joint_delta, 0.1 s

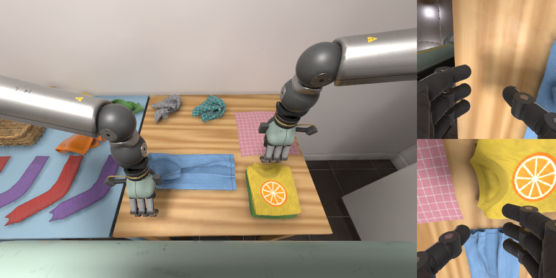R joints 120 42 -121 127 -69 11 -8, 428 -199 961, -1 0 -100, -100 1 1, 36, tips 0 -28 145, 23 26 147, 0 26 147, -23 26 147. L joints 104 42 -120 139 -68 7 3, 280 186 883, -27 1 -96, 96 0 -27, 36, tips 0 28 145, 23 -26 147, 0 -26 147, -23 -26 146. Torso joints 728. Base. Head 0 54. Camera 133 0 1444, 58 0 -82, 0 -100 0

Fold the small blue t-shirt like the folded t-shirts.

R493494496480503503487501t500499500i500500500m500500500r500500500 L498497499483500507486500t500499500i500500500m500500500r500500500 B473501500 E500500
